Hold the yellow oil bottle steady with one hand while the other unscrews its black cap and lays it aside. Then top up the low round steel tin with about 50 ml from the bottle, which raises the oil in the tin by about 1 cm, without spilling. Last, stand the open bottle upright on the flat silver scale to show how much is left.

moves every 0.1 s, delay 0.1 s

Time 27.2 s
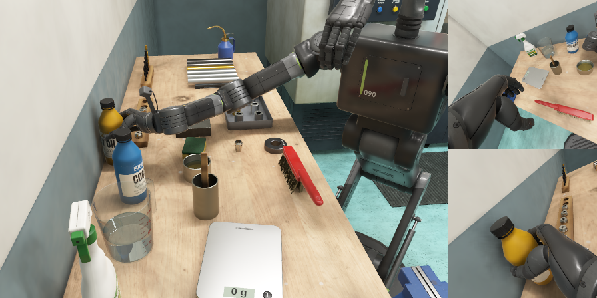C532 R417636489411540480478500598064t515509624i521594627m504584625r488589622l473591608e512630535 L564569451500600500564500577066t515494624i521413625m504413625r488412622l473410609e643535423

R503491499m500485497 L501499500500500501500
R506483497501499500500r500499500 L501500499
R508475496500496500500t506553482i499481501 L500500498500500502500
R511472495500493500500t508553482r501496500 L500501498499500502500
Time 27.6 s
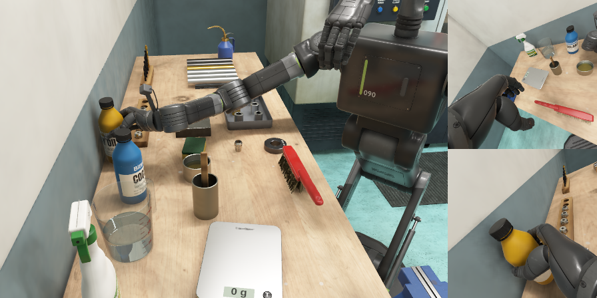C532 R418633488411541479477500597064t512509624i521593628m504584625r487588622l473590609e511629535 L563569451500600500564500577066t515494624i521413625m504413625r488412622l473410609e643535423

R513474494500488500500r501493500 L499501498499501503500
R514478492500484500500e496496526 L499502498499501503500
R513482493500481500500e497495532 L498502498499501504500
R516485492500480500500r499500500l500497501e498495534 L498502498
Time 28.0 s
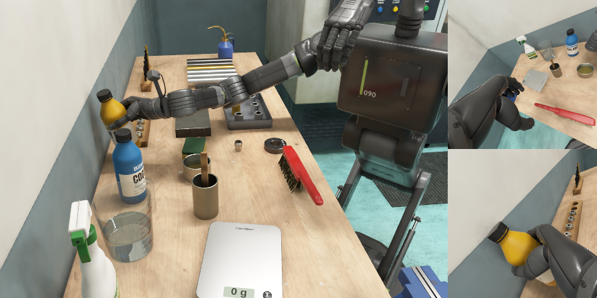C532 R422624485416540465462500592062t514510624i520593628m504582625r488586622l473590609e510628541 L562570450496600499564503577066t515494624i521413625m504413625r488412622l473410609e643536422

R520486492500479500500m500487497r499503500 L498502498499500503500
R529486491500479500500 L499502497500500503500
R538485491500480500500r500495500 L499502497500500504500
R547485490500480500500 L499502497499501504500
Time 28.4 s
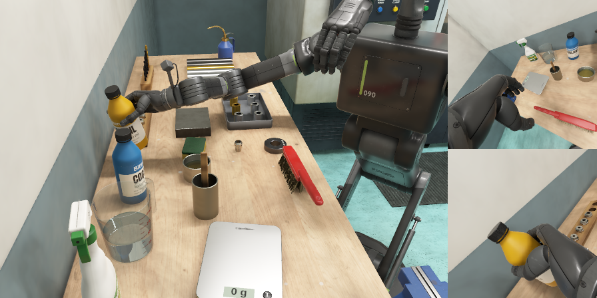C532 R431620481428540443438500579062t514510624i520593628m504582625r487588622l472590609e510627554 L560571449492600498564506576066t515494624i521413625m504413625r488412622l473410609e643537421

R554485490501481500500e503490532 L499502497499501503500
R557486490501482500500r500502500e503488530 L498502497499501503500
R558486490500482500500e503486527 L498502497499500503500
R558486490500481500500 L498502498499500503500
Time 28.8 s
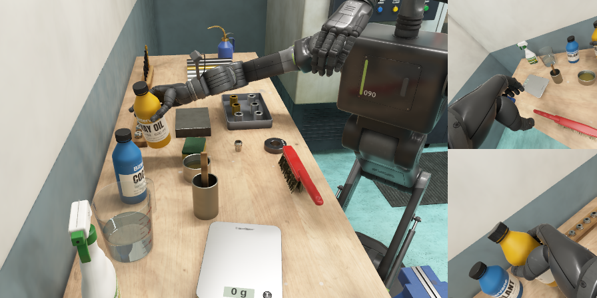C532 R451616476444540428421499561062t514510624i519593628m504582625r487587622l472589609e512624566 L559572448488599497565510576066t515494624i521413625m504413625r488412622l473410609e644538419

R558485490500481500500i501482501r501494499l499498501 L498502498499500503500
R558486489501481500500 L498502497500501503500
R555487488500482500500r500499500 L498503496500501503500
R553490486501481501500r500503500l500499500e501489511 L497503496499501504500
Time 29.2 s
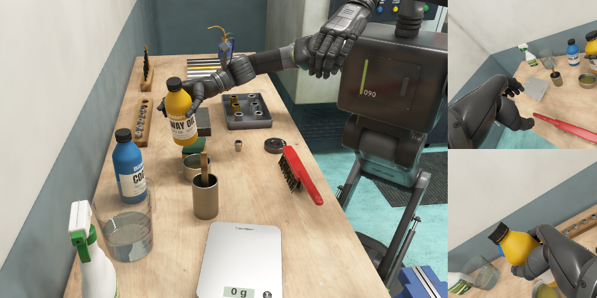C532 R474611471463540416408499540062t515510624i520593628m504582625r488586621l472589609e513620574 L557574447484599497565513575066t515494624i521413625m504413625r488412622l473410609e644538419

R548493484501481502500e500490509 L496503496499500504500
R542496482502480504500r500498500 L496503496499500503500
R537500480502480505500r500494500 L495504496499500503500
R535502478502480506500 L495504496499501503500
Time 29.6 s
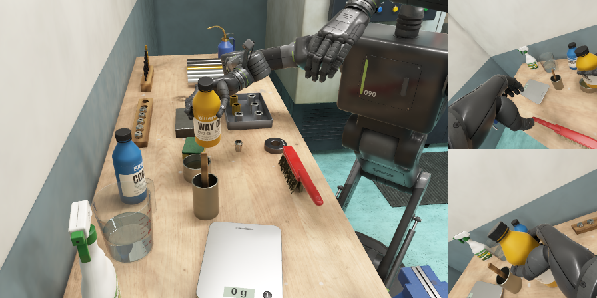C532 R492609465483541410401496516062t516510624i520593628m504582625r488587622l472589609e513617576 L555575445480598496564516575066t515494624i521413625m504413625r488412622l473410609e644540417

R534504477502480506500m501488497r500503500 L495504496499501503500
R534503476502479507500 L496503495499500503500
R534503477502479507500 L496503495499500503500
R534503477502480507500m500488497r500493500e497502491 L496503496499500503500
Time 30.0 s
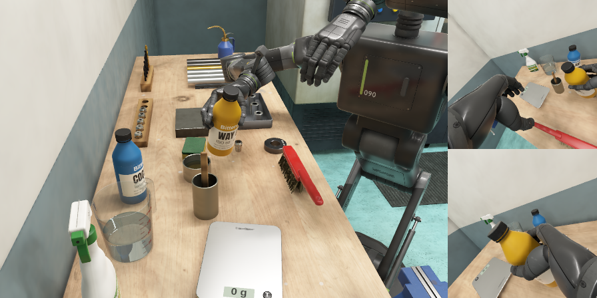C532 R505612455504543410401487489062t516510624i520593628m504582625r488588622l472589609e513619575 L552577443477597494564520574066t515494624i521413625m504413625r488412622l473410609e644541416

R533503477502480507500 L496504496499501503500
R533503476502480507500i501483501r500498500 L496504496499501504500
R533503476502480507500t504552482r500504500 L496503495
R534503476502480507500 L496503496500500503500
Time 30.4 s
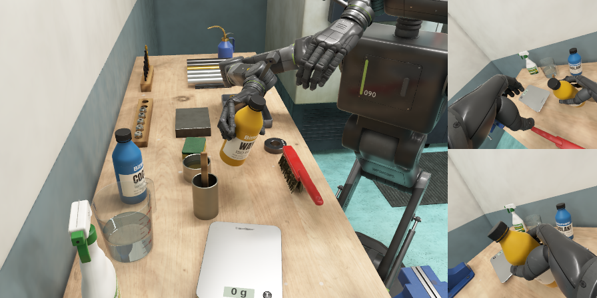C532 R518614446524546414409479464062t516510624i520593628m504582625r488586622l472589609e512621570 L550579442472596493564524573066t515494624i521413625m504413625r488412622l473410609e643543415

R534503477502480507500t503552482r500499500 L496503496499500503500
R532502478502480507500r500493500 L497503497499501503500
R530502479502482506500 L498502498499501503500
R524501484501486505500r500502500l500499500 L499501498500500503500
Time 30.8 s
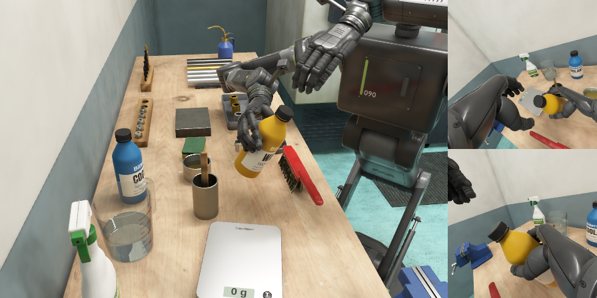C532 R531616438541551424424473441062t516510624i520593628m504582625r487586622l472589609e510623562 L548580440469595493564526572066t515494624i521413625m504413625r488412622l473410609e643544414

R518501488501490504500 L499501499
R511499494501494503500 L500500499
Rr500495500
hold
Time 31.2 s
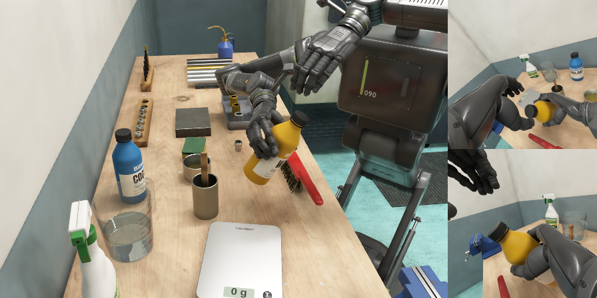C532 R537617433548554431433471432062t516510624i520593628m504582625r487588622l472589609e509623556 L547581439467594493563528573066t515494624i521413625m504413625r488412622l473410609e643545414

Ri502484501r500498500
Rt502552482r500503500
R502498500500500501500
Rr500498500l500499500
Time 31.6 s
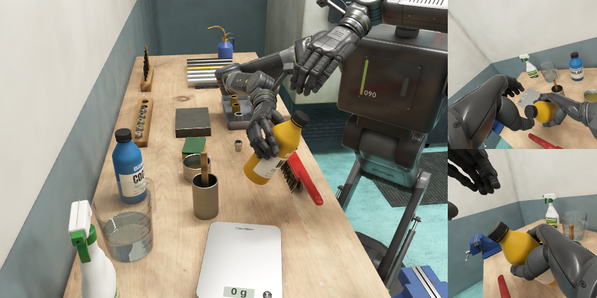C532 R537617434548554431433471431062t515510624i521593628m504582625r487587622l473589609e509623556 L547581440467594493563528573066t515494624i521413625m504413625r488412622l473410609e643545413

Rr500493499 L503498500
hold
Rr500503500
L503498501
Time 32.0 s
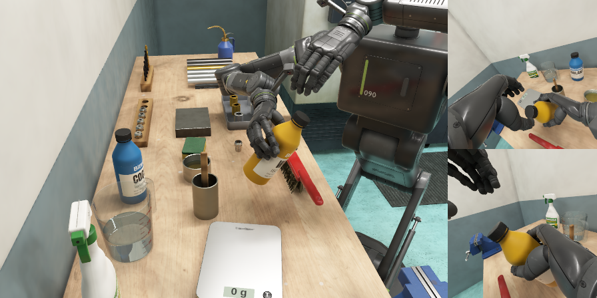C532 R537617433548554431433471431062t515510624i521592628m504582625r487586621l473589609e509623556 L547581439467594493563528573066t515494624i521413625m504413625r488412622l473410609e643545413

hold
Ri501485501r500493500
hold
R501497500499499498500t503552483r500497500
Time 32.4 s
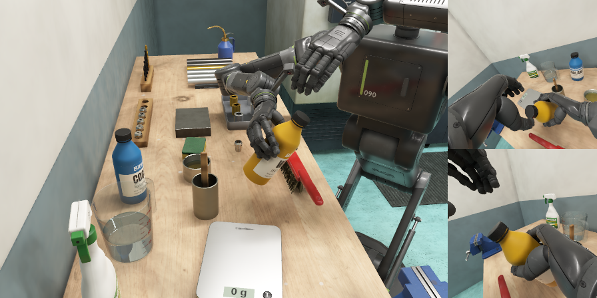C532 R537617433548554431433471431062t515510624i521593628m504582625r487586622l473589609e509623556 L547580440467594493563528573066t515494624i521413625m504413625r488412622l473410609e643545413

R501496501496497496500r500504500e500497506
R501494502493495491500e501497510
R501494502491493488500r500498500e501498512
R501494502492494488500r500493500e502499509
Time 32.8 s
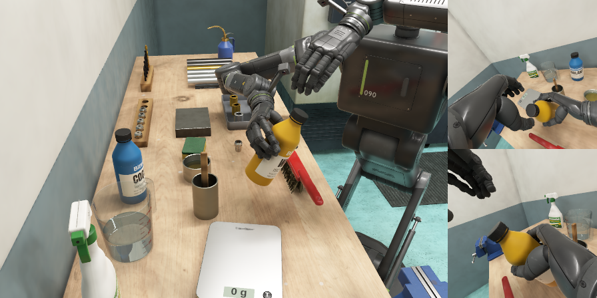C532 R537616434555545430434472430062t515510624i521593628m504582625r487589622l473589609e509622558 L547580440467594493563528573066t515494624i521413625m504413625r488412622l473410609e643545413

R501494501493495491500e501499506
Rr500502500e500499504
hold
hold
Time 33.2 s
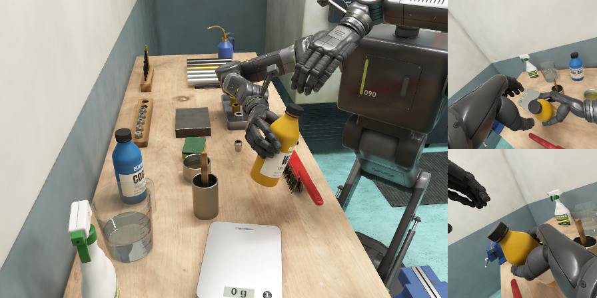C532 R537614434563533430435474429062t515510624i521593628m504582625r487587622l473589609e510622560 L547581440467594493563528573066t515494624i521413625m504413625r488412622l473410609e643545413

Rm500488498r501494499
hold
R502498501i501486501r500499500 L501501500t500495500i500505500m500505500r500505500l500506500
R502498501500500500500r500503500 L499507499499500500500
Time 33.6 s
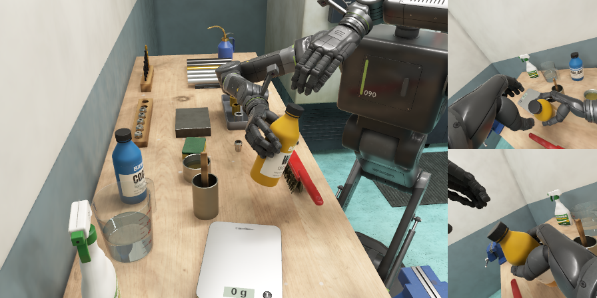C532 R537614434563533430435474429062t515510624i521593628m504582626r488586621l473589609e510622560 L547580440467594493563528573066t515494624i521413625m504413625r488412622l473410609e643545413

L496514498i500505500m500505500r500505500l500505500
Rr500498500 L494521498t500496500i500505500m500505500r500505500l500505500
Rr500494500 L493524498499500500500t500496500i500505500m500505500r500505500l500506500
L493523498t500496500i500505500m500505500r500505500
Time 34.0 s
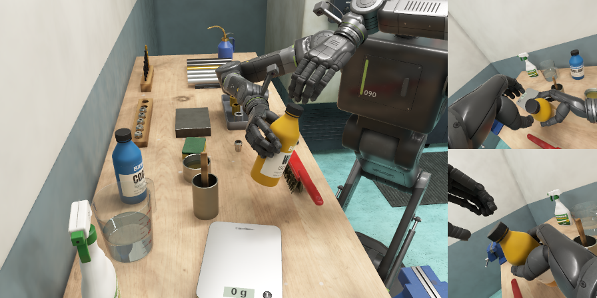C532 R538614434564533430435474429062t515510624i521593628m504582626r488587622l473590609e510622560 L545587439467594492563528572053t515488624i521420625m504420625r488419622l473419609e641547413

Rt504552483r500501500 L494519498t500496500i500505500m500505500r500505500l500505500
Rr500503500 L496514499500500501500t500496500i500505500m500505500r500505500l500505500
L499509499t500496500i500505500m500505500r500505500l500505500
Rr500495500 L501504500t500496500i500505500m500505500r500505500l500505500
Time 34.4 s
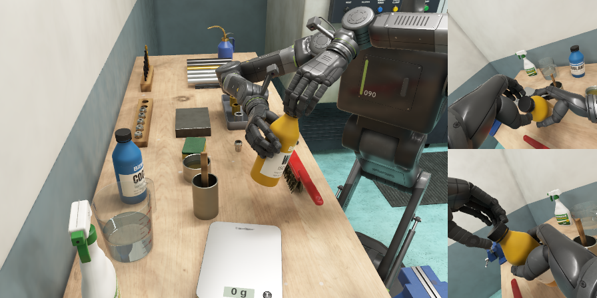C532 R538614434563533430435474429062t515510624i521593628m504582626r488588622l473590609e510623560 L542594438467594491563529572041t515483624i521426625m504426625r488426622l473426609e638550412

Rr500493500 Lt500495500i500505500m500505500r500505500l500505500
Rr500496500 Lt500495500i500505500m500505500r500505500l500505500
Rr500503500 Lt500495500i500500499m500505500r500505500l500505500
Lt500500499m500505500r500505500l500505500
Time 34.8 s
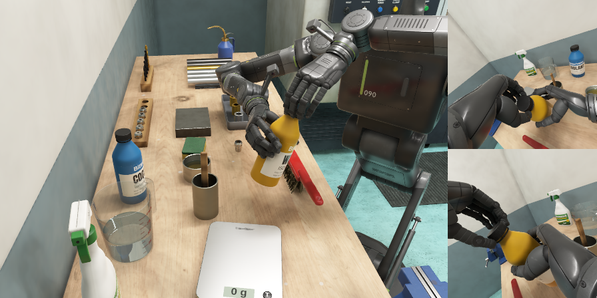C532 R538614434564533430435474429062t515510624i521593628m504582626r488586622l473589609e510623560 L542595438467594491563529572033t515479625i521430626m504433626r488432622l473432609e638551412

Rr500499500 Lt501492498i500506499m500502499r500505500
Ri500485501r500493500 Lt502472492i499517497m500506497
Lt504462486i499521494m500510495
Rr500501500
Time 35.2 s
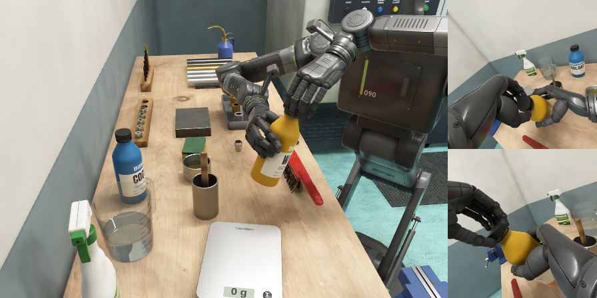C532 R538614434564533430435474429062t515510624i521593628m504582626r487586622l473589609e510623560 L542595438467594491563529572029t515477624i521431626m504434625r488438622l473436609e638551412

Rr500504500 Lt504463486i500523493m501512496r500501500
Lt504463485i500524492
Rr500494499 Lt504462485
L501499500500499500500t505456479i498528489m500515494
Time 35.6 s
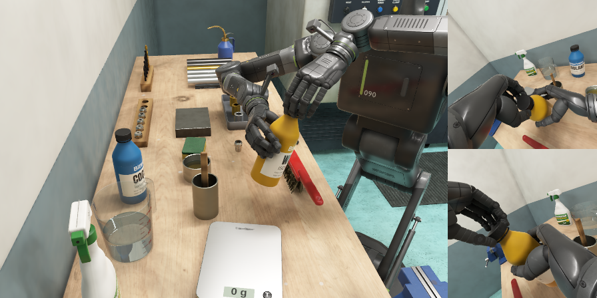C532 R537614434563533430435474429062t515510624i520593628m504582626r487589622l473589609e510622560 L542595438467594491563529572028t515475624i522430626m504433626r488439622l473436609e638551412

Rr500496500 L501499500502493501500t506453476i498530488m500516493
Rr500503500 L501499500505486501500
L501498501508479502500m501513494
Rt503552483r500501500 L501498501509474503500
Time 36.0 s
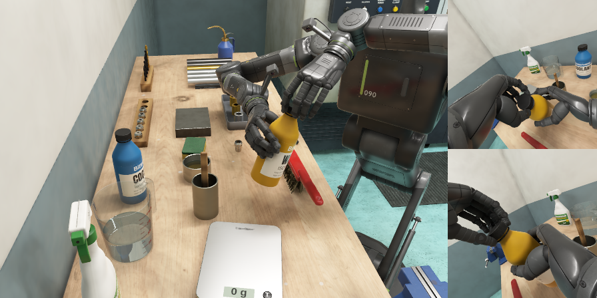C532 R537614434563532430435474429062t516510624i520593628m504582626r487587621l472589609e510623560 L542595438467594491553526580024t514474624i533434625m503436625r488439622l473436609e636550413

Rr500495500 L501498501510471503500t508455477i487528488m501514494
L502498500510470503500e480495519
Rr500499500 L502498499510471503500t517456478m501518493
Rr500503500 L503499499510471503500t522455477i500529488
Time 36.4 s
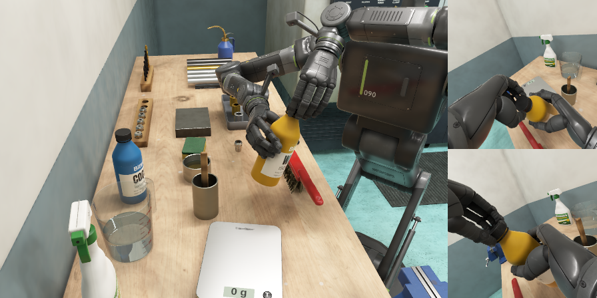C532 R538614434564533431435474428062t515510624i521593628m504582626r487586622l473589609e510622560 L542595438467594491519516597025t502473622i517432625m503433625r488439622l473436609e628549420

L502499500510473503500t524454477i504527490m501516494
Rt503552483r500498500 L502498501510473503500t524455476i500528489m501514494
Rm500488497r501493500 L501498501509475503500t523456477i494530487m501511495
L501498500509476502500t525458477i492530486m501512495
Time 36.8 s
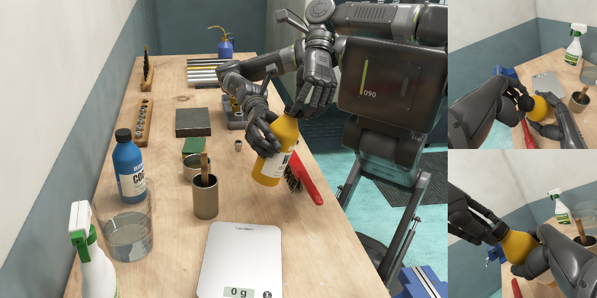C532 R537614434564533431435475428062t517511624i520594627m504582626r487587622l472589609e509622560 L543595438467594491485504599016t504468622i532434625m504439624r488439622l473436609e622549425

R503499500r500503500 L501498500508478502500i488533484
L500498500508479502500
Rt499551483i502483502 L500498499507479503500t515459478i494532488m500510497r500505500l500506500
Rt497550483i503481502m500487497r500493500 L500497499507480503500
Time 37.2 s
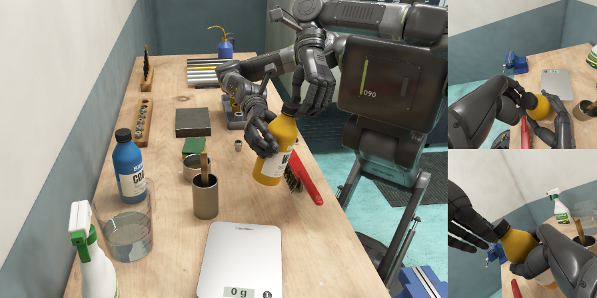C532 R537614434564533431435476428062t519512624i519596627m504583626r488588622l472588610e509621560 L543595438468594491457494590006t509462620i522433625m505448620r488439622l473437609e617550429

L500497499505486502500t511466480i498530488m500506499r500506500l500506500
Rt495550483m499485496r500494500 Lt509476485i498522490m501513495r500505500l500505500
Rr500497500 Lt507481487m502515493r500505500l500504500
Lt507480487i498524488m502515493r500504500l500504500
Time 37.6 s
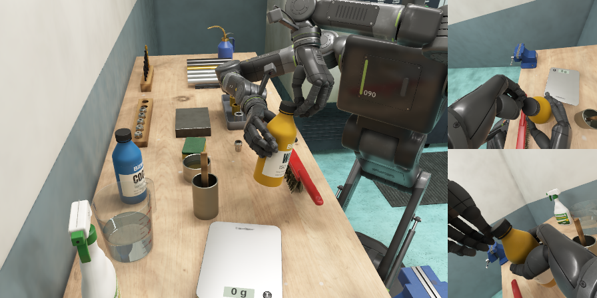C532 R536613434564531430434475429062t518512624i519596627m504583626r487587622l473588610e510622561 L543595438468594490443489582000t513443614i521445624m503444625r488446622l472445609e615552431

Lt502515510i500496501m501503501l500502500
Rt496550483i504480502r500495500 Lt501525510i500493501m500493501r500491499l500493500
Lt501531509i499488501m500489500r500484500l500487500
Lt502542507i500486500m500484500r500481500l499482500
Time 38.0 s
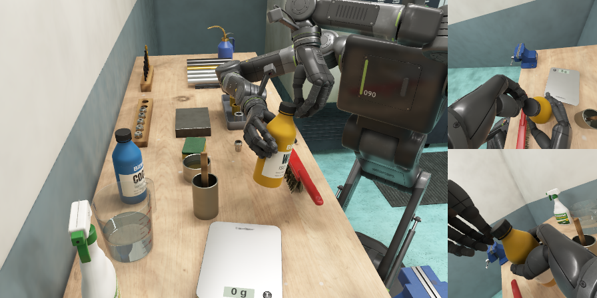C532 R536614434564531430434476429063t517512624i519596627m504583626r487588622l473589609e510622561 L543595438468594490443489582000t513447618i522440625m503440626r488444621l472443609e615552431

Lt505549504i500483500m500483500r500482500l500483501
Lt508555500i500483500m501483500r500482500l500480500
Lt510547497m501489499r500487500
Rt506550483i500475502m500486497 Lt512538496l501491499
